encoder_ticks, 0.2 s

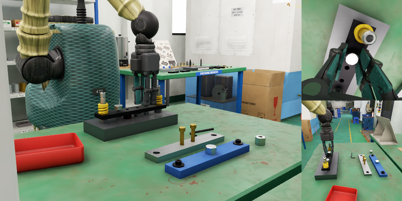R joints 159 2 27 120 -17 -43 120, 578 -20 937, 1 0 -100, 99 13 1, 29. Torso joints 476. Base. Camera 1378 -571 1125, -80 57 -19, 58 81 0
3853,2073,2355,3414,1854,1564,3410,29,476,0,0,2048

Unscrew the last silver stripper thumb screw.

3882,2011,2311,3413,1967,1576,3601,29,476,0,0,2048
